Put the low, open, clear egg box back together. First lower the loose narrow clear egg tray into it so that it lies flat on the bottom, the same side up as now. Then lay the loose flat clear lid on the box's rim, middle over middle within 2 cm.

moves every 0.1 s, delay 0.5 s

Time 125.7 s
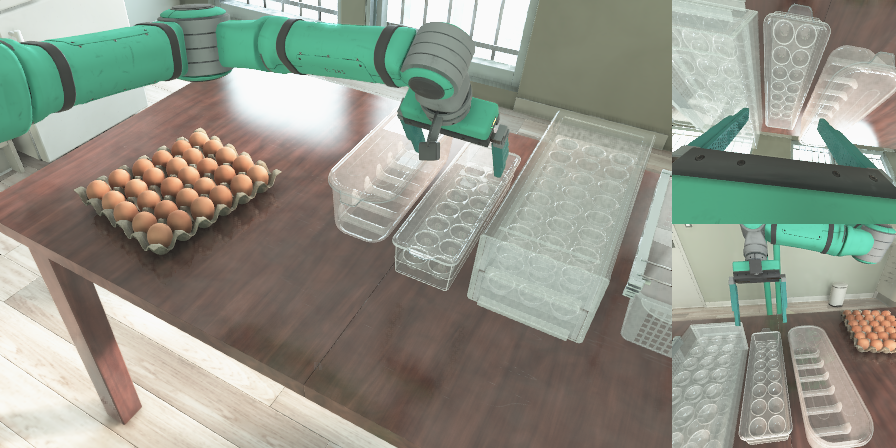C540 R554633447529582549414500551128e449589459

done
